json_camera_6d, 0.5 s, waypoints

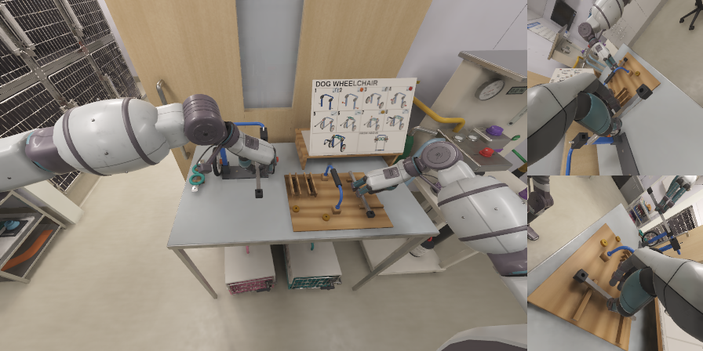R 392 61 749, -1 40 92, -100 3 -3, 28, tips 22 34 153, 34 82 154, 9 82 154. L -19 -18 621, -2 39 92, -100 3 -4, 7, tips 22 -44 153, 34 -72 154, 9 -71 154. Head -3 47. Camera 1536, 0 -68 -73
{"right": {"position": [0.392, 0.061, 0.749], "rotation": [0.039, 0.915, -0.401, -0.999, 0.031, -0.027], "gripper": 0.028, "thumb": [0.022, 0.034, 0.153], "index": [0.034, 0.082, 0.154], "middle": [0.009, 0.082, 0.154]}, "left": {"position": [-0.019, -0.018, 0.621], "rotation": [0.045, 0.922, -0.385, -0.999, 0.033, -0.037], "gripper": 0.007, "thumb": [0.022, -0.044, 0.153], "index": [0.034, -0.072, 0.154], "middle": [0.009, -0.071, 0.154]}, "head": [-0.051, 0.820]}

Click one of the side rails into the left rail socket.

{"right": {"position": [0.392, 0.064, 0.757], "rotation": [0.043, 0.915, -0.402, -0.999, 0.035, -0.029], "gripper": 0.028, "thumb": [0.021, 0.034, 0.154], "index": [0.034, 0.082, 0.154], "middle": [0.009, 0.082, 0.154]}, "left": {"position": [-0.147, -0.018, 0.621], "rotation": [0.045, 0.919, -0.391, -0.999, 0.031, -0.042], "gripper": 0.000, "thumb": [0.024, -0.062, 0.147], "index": [0.033, -0.064, 0.151], "middle": [0.008, -0.063, 0.151]}, "head": [-0.050, 0.819]}
